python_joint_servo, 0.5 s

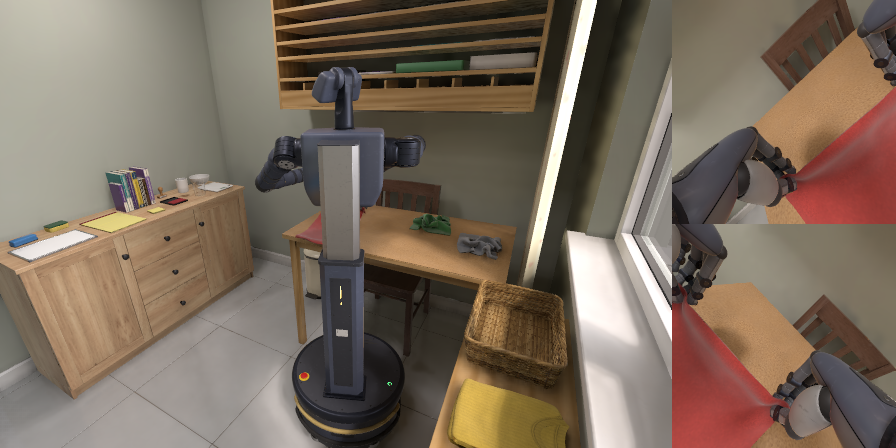R joints 86 14 -121 97 41 -68 114, 540 -29 152, 2 -1 -100, 99 -15 2, 0, tips 16 31 124, 21 47 125, 4 45 125, -13 47 122, -28 49 109. L joints 47 37 -58 84 51 -51 10, 620 163 153, 2 -2 -100, -86 50 -3, 0, tips 16 -35 125, 22 -51 126, 4 -50 126, -12 -47 122, -28 -49 109. Torso joints 760. Base. Camera -1218 -146 788, 91 14 -39, 13 -99 -3
right.servo_j([1.509, 0.243, -2.120, 1.686, 0.709, -1.195, 1.987])
right.gripper.move(0.000)
right.move_thumb(0.016, 0.031, 0.124)
right.move_index(0.021, 0.047, 0.125)
right.move_middle(0.004, 0.045, 0.125)
right.move_ring(-0.013, 0.047, 0.122)
right.move_little(-0.028, 0.049, 0.109)
left.servo_j([0.821, 0.639, -1.011, 1.465, 0.885, -0.892, 0.173])
left.gripper.move(0.000)
left.move_thumb(0.016, -0.035, 0.125)
left.move_index(0.022, -0.051, 0.126)
left.move_middle(0.004, -0.050, 0.126)
left.move_ring(-0.012, -0.047, 0.122)
left.move_little(-0.028, -0.049, 0.109)
torso.move(0.760)
base.move(0.000, 0.000, 0.000)

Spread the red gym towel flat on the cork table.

right.servo_j([1.394, 0.225, -2.123, 1.441, 0.668, -1.062, 1.914])
right.move_thumb(0.019, 0.060, 0.112)
right.move_index(0.019, 0.030, 0.116)
right.move_middle(0.005, 0.038, 0.121)
right.move_ring(-0.013, 0.048, 0.122)
right.move_little(-0.028, 0.048, 0.109)
left.servo_j([0.852, 0.459, -1.037, 1.132, 0.910, -0.762, 0.034])
left.move_thumb(0.019, -0.071, 0.109)
left.move_index(0.019, -0.032, 0.117)
left.move_middle(0.005, -0.041, 0.121)
left.move_little(-0.027, -0.050, 0.109)
torso.move(0.762)
